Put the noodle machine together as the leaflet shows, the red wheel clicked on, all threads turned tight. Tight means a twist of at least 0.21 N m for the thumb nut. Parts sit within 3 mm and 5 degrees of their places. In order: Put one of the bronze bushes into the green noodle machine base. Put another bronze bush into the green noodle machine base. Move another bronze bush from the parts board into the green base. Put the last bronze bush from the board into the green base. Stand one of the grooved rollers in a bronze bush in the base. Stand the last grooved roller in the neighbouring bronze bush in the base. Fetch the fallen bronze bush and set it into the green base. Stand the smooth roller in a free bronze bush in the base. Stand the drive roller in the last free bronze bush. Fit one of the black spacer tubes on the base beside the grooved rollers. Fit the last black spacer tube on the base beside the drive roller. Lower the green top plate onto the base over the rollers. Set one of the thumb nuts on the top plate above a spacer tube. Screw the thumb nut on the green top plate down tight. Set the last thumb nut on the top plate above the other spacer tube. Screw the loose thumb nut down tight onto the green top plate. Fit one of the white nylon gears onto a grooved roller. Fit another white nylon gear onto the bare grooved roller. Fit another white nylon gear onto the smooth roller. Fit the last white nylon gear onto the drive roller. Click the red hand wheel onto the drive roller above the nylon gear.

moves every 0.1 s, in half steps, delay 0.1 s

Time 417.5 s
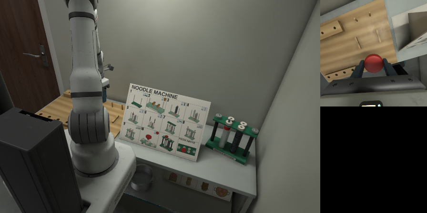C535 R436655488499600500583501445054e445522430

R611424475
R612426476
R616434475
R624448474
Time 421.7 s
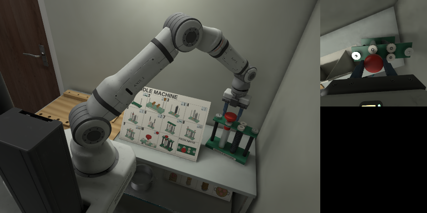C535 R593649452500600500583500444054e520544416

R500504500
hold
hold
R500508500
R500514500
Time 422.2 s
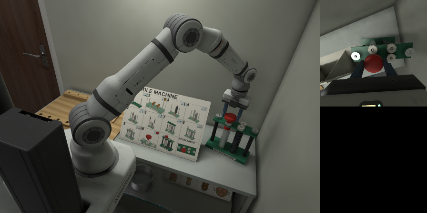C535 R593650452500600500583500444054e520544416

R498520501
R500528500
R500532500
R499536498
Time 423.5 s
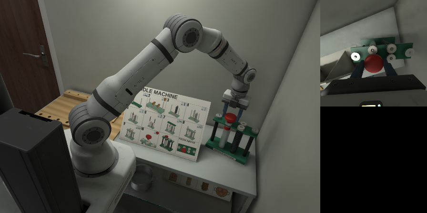C535 R593650452500600501583500444054e520544416

R499496498
hold
R500494500
hold
hold
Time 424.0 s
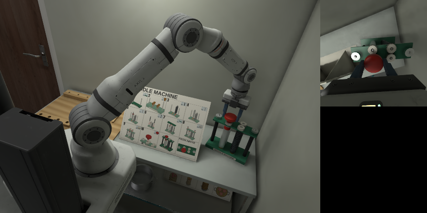C535 R593650452500600500583500444054e520544416

R497498500
R497502500500500500526
hold
R500500500
hold
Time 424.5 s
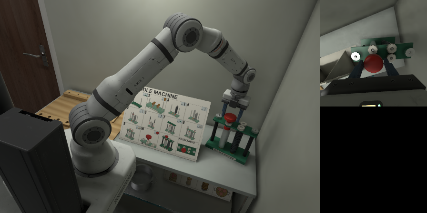C535 R593650452500600500583500444069e520544416

hold
hold
R499498498
R499480498
R499456498
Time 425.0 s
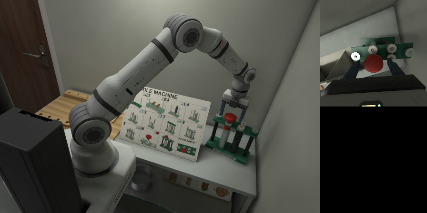C535 R593649452500600500583500444080e520544416

R488432494
R473420486
R458410480
R449410475
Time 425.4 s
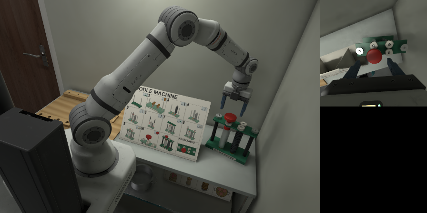C535 R589635450500600500583500444080e511535412

R449418475
R457430478
R468448482
R477464488
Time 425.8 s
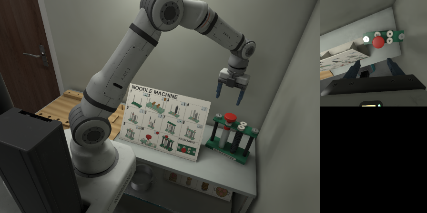C535 R579619445500600501583500444080e500525406

R488482494
R496494498
hold
hold
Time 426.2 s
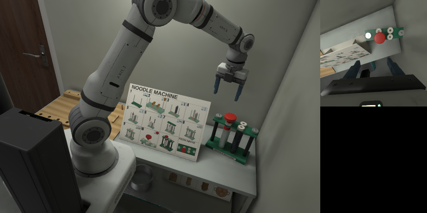C535 R577615444500600500583500444080e498524405

hold
hold
hold
hold
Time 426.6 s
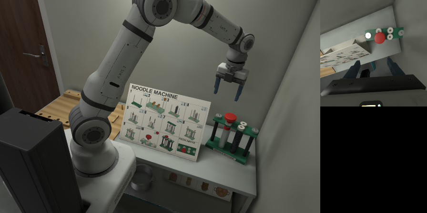C535 R577615444500600500583500444080e498524405

hold
hold
hold
hold
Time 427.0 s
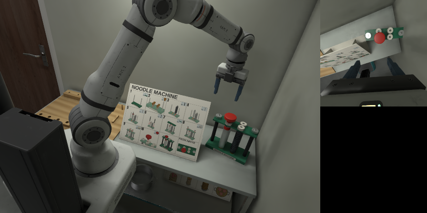C535 R577615444500600500583500444080e498524405

done
